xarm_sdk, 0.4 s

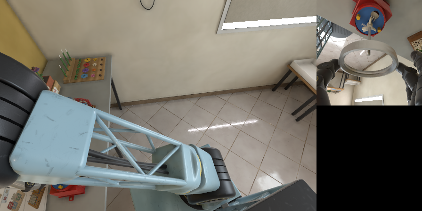R 343 532 302, 16 -51 -85, 96 29 1, 117, tips 0 -73 176, 30 95 176, 0 67 178, -30 95 176. Base. Camera 8 175 919, 56 -23 -80, -38 -93 0
arm.set_servo_cartesian([343.4, 532.4, 302.1, 179.5, 32.0, 106.6])
arm.set_gripper_position(654)
arm.move_thumb(0.0, -73.4, 175.9)
arm.move_index(30.3, 94.6, 176.0)
arm.move_middle(0.0, 67.2, 178.1)
arm.move_ring(-30.3, 94.9, 176.1)
base.move(0.0, 0.0, 0.0)

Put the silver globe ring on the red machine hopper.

arm.set_servo_cartesian([340.7, 532.0, 207.8, 180.0, 32.0, 106.7])
arm.set_gripper_position(570)
arm.move_thumb(0.0, -65.1, 177.1)
arm.move_index(30.3, 94.3, 176.1)
arm.move_middle(0.0, 54.4, 179.0)
arm.move_ring(-30.3, 95.4, 175.8)
base.move(-0.1, 0.0, 0.0)
